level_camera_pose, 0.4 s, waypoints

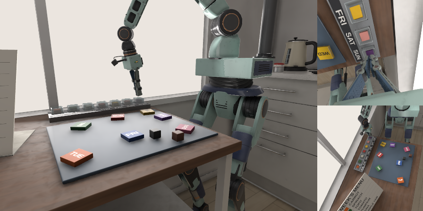R -103 157 972, 17 98 10, -53 0 85, 2. Base. Camera 235, 0 23 97, 100 0 0
R474539493517598510447500585002 B500500500

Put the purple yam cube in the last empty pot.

R474539493502600501447500585000
